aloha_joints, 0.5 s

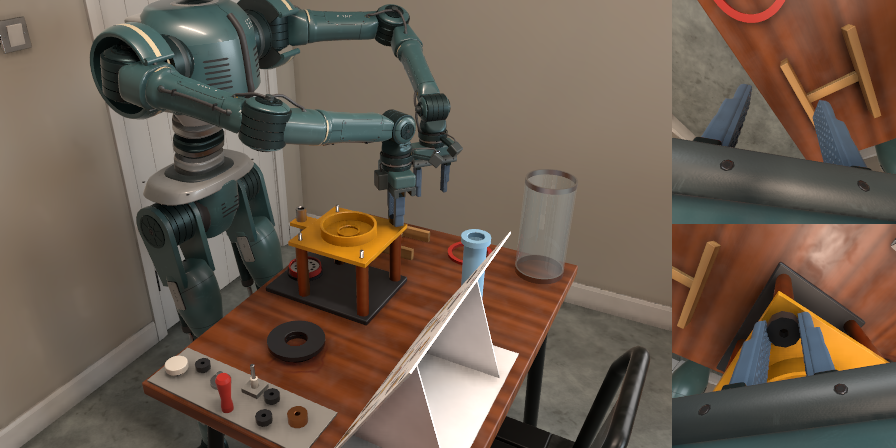R joints 79 -2 -100 64 -96 77 21, 480 65 176, 0 0 -100, 73 -69 0, 27. L joints 88 49 -116 93 -93 62 3, 469 279 152, 0 1 -100, -66 -75 -1, 58. Torso joints 492. Base. Camera 1030 -1023 818, -48 74 -47, 85 53 -4
[1.537, 0.853, -2.032, 1.618, -1.627, 1.089, 0.060, 0.53, 1.374, -0.040, -1.738, 1.113, -1.680, 1.346, 0.367, 0.24, 0.492, 0.000, 0.000, 0.000]

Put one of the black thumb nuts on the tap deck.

[1.536, 0.852, -2.032, 1.616, -1.625, 1.089, 0.058, 0.53, 1.347, -0.035, -1.701, 1.109, -1.717, 1.366, 1.570, 0.15, 0.492, 0.000, 0.000, 0.000]
